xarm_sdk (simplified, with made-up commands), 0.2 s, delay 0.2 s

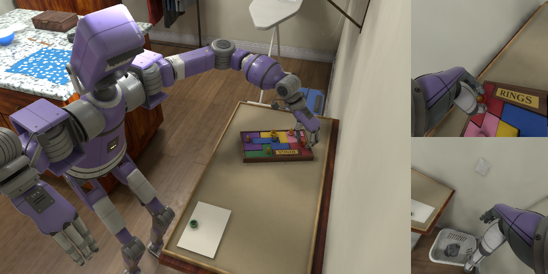R 378 -339 298, 0 0 -100, 100 0 0, 96, tips 15 -12 123, 21 106 124, 4 106 125, -13 107 122. L 579 445 49, 0 0 -100, -99 10 0, 22, tips 14 -27 125, 24 -64 126, 7 -65 126, -10 -43 56. Base. Camera 818 -436 854, -47 58 -67, 81 59 -5
right.set_servo_cartesian([377.8, -338.6, 298.3, 180.0, 0.0, 90.0])
right.set_gripper_position(850)
right.move_thumb(14.9, -12.0, 123.1)
right.move_index(21.1, 105.6, 124.2)
right.move_middle(3.9, 106.3, 125.3)
right.move_ring(-12.6, 106.7, 121.6)
left.set_servo_cartesian([579.2, 445.1, 48.8, -179.9, 0.2, -95.8])
left.set_gripper_position(199)
left.move_thumb(14.2, -27.0, 124.8)
left.move_index(24.4, -64.5, 126.1)
left.move_middle(6.9, -64.5, 125.6)
left.move_ring(-10.2, -42.9, 55.8)
base.move(0.0, 0.0, 0.0)

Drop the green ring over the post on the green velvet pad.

left.set_servo_cartesian([576.1, 433.2, 85.3, -179.9, 0.2, -96.0])
left.set_gripper_position(300)
left.move_thumb(15.1, -22.5, 124.9)
left.move_index(24.4, -71.3, 126.0)
left.move_middle(6.9, -70.6, 125.6)
left.move_ring(-10.1, -41.4, 61.9)
base.move(-0.1, 0.1, 0.0)
